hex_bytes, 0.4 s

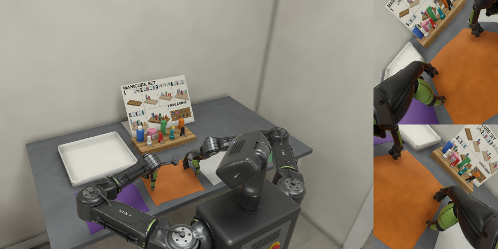R 67 936 1127, 1 100 -2, -61 2 79, 63, tips 15 8 125, 24 86 126, 6 86 125, -10 40 66, -21 39 59. L -119 933 1034, -1 100 1, 27 1 -96, 62, tips 15 -8 125, 24 -86 126, 6 -85 125, -10 -40 66, -22 -39 60. Base. Camera 967, 2 51 86, 100 -5 0

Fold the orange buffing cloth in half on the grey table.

7ED8418788008008005878008008008008008008008008008008008008008008007EF7BB87A800800800596800800800800800800800800800800800800800800800800800800
